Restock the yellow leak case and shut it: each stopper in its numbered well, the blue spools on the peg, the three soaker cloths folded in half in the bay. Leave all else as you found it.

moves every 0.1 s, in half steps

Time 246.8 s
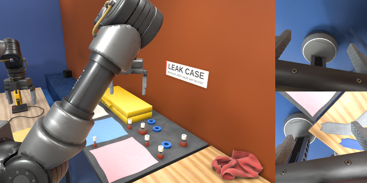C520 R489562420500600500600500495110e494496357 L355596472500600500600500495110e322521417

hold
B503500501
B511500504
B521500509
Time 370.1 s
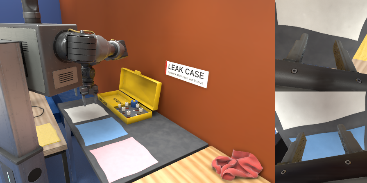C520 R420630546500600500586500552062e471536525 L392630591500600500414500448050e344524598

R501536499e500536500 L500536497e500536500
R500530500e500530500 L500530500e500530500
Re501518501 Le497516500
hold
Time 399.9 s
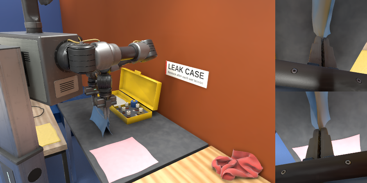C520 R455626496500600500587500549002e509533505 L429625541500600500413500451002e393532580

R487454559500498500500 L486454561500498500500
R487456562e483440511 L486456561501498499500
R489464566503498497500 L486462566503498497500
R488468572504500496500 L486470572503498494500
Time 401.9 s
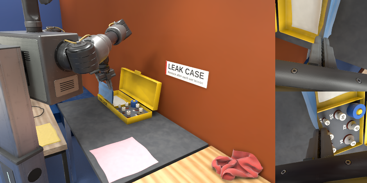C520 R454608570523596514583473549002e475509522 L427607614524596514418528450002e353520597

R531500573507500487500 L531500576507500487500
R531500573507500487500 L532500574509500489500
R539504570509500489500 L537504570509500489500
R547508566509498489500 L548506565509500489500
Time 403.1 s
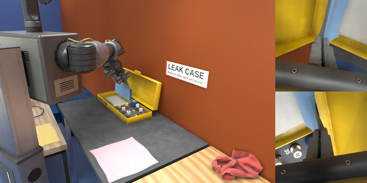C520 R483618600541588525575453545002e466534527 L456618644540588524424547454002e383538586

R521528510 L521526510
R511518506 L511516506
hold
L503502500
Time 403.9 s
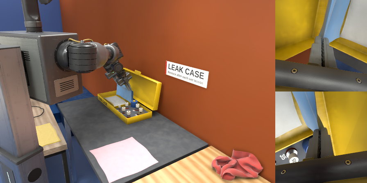C520 R485621601541588525575452545002e463540527 L459621645541588525425548455002e390544580

hold
L499498501
hold
L499500501
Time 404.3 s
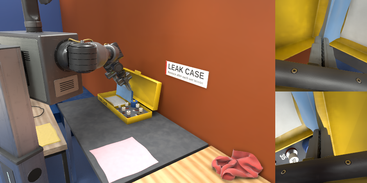C520 R485621601541588525575452545002e463540527 L458621645541588525425548455002e390544580

hold
hold
hold
hold
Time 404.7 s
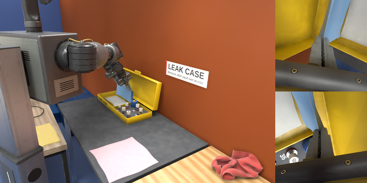C520 R485621601541588525575452545002e463540527 L458621645541588525425548455002e390544580

hold
hold
hold
hold
hold
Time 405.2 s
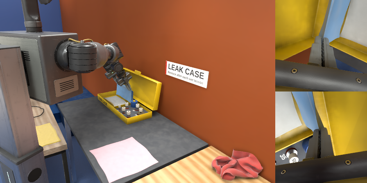C520 R485621601541588525575452545002e463540527 L458621645541588525425548455002e390544580

R497518497 L497516497
R493534496 L493532496
R485542490 L483544491
R475536485 L475538488
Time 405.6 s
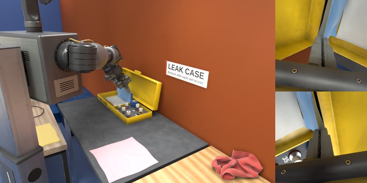C520 R484627600541588525575452545002e462543527 L456627644541588525425548455002e388546581

R468534481499500501500 L469534482499500501500
R465534478497500503500 L465532478497500503500
R465532478497500506500 L465532478497500506500
R467534479497500506500 L465532478497500506500
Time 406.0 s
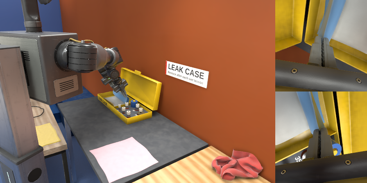C520 R477634596539589524576454546002e463546526 L450633640539589524424546454002e378547587

R468534478497500506500 L467534477496500507500
R467534479497500506500 L467534479496500507500
R467534479497500506500 L467534479497500506500
R467534479496500507500 L467534479497500506500
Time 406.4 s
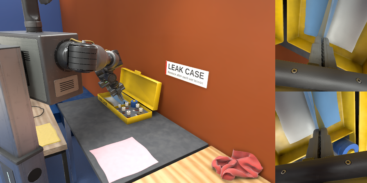C520 R470641592536591522578458547002e463549526 L443640636535591522422541453002e373549589

R467534479496500507500 L467532479497500506500
R465532478496500507500 L465532478496500507500
R465530478496500507500 L465530478496500507500
R467528479496500507500 L467528479496500507500
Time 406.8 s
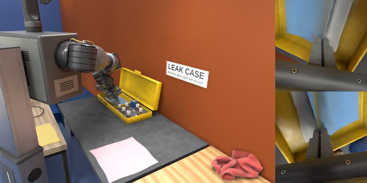C520 R463647588531593519580464548002e461553525 L436647632531593519420537452002e368552590

R473520484 L475520485496500504500e490500504
R485512490497500503500 L483514488497500503500
R492506494 L493504496
R497502497
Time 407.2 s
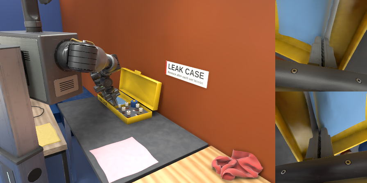C520 R460649586529594517580466548002e460555525 L433649630530594518420535451002e366552591

hold
hold
hold
R501500499500500500514 L500500500500500500514
hold
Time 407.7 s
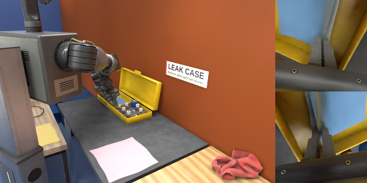C520 R460649586529594517580466549014e460555525 L433649630530594518420535451005e367552591

hold
hold
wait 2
R496484498 L496482496
R492468494 L490464493
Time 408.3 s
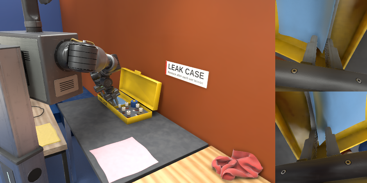C520 R460649586529594517580466549016e461555525 L433648630529594518420534451016e366551591

R487446493 L485438490500500503500
R485434487500500503500 L481424483497500506500
R483422480496498507500 L482412470496496507500
R486420474494498508500e540434501 L481418457493494510500
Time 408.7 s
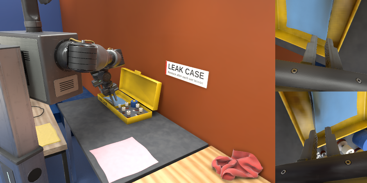C520 R457636583528595517581468549016e467546525 L429634627527595517419532450016e359541595

R492444483496498507500 L488446464
R497476491 L493476484
hold
hold
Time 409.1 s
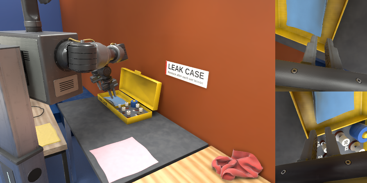C520 R456629581525596516581471551016e471540525 L428627622524596515419528448016e358536596

hold
hold
hold
R500498497 L500500497
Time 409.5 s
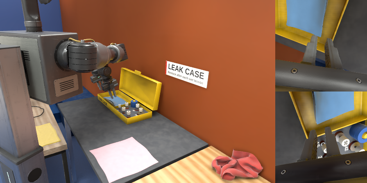C520 R456629581525596515581471551016e471540525 L428628623524596515419528448016e358536596

R500500497 L501500499
L501500499
hold
hold
hold
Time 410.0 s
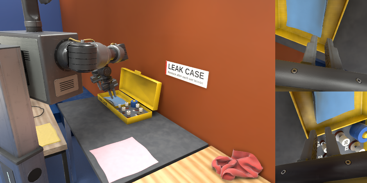C520 R456629581525596515581471551016e471540525 L428628622524596515419528448016e358536596

R504492466496490504534e540482490 L492498457496490504534
R509486431491482508500e574460479 L486496413493482507500e497488500
R516484404491476511500e590446469 L484494385491478511500e503490500
R518490400491474511500e586456468 L486492384491476511500e516494496
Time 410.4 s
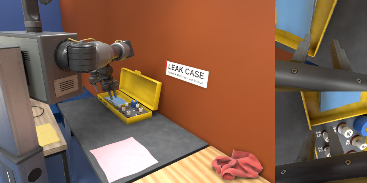C520 R457627571519597514577476559032e482534522 L426627609519597514424523440046e358534596

R518496397490472512500e586474460 L484498382491476511500e520506495
R516498401487472512500 L481500385491476511500e524504493
R519498407488472511500 L483500386490476510500e533502491
R522500410490472510500 L488500384490476510500e546490487
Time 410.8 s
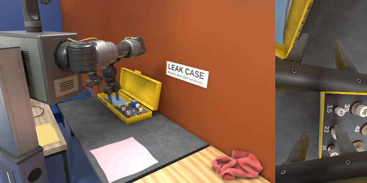C520 R461627551510599510566486574050e498530513 L423626587510599510433515427050e362535595

R529500420490470507500 L497500384491472508500e561488480
R534504431491468505500 L504502383493468507500e574484473
R537504443493466504500e529500472 L510504386493466504500e574486471
R537506448493466504500e549508456 L511506387491466503500e573494466
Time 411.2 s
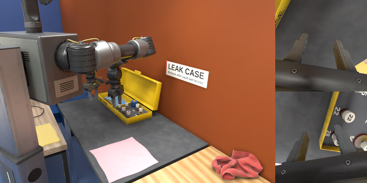C520 R466627539505600507551492585050e509529505 L423627567505600508447509416050e375532590

R537504448493466504500e548510454 L512506386491466503500e582490458
R537508446493468504500 L511508387493466504500e580498454
R534502451494472503500 L514502396493468504500
R528504457496474501500 L512504408494472503500
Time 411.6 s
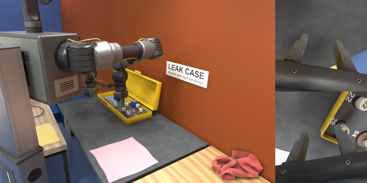C520 R473628529501600503530497595050e518530496 L425628545502600504468504405050e390532582

R522502468496480501500 L507504429496476501500
R518504475496484501500 L504504444496482501500
R513502482497488500500 L504502460496488501500
R509502486497492500500 L505500473497492500500
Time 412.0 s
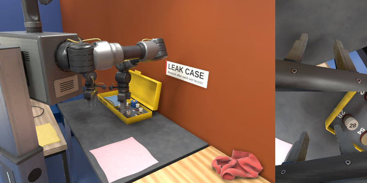C520 R478629522500600501518499598050e522530491 L427629531500600501482501402050e397535576

L502500484
hold
hold
hold
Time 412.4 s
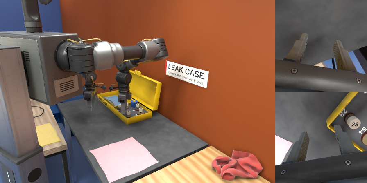C520 R479629521500600500515500599050e522530491 L427629528500600500485500401050e398535575

hold
hold
hold
L500502503
hold
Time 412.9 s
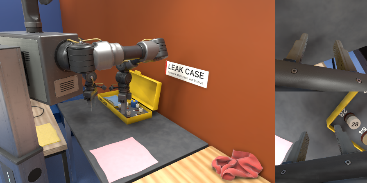C520 R479629521500600500515500599050e522530491 L427629529500600500485500401050e398535575

hold
hold
hold
B500500495
B500500485
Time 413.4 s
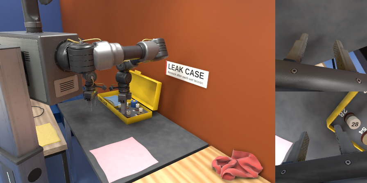C520 R479629521500600500516500599050e522530490 L427629529500600500485500401050e398536576

B500500473
R503500497 B500500462
L503500497 B500500452
B500500443
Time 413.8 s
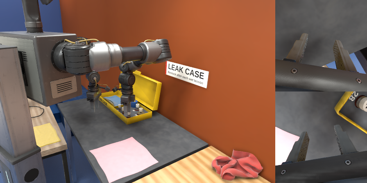C520 R484629513500600499523501597050e525530476 L433629525500600500477500403050e410536573

R500498497 B500500435
B500500427
L500498497 B500500422
R501500498 B500500417
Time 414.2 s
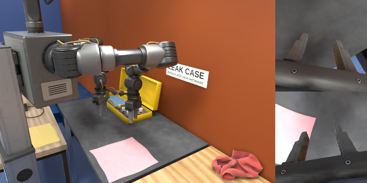C520 R494629489500600500544501590050e526530447 L447629512500600500456500410050e433536565

B500500416
B500500415
L500500500 B500500416
B500500418
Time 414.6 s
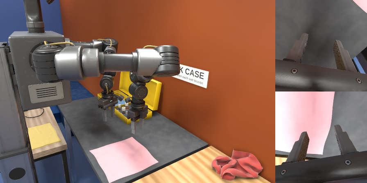C520 R499629461500600500564500577050e521530412 L459629494500600500436500423050e458535549

B500500424
B500500429
B500500435
B500500442
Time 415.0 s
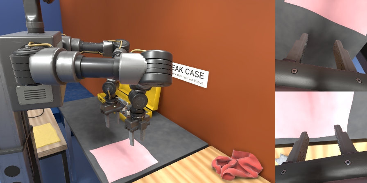C520 R498629436500600500578500562050e509530385 L466629477500600500422500438050e476535532

B500500452
R500500502 B500500463
L500500504 B500500474
R500500504 B500500485
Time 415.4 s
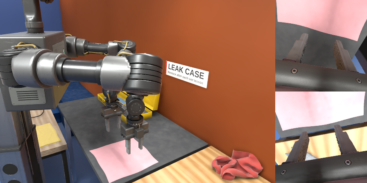C520 R495629423500600500585500553050e500530371 L468629467500600500415500447050e484535520

hold
R500500504 L498500502
hold
hold
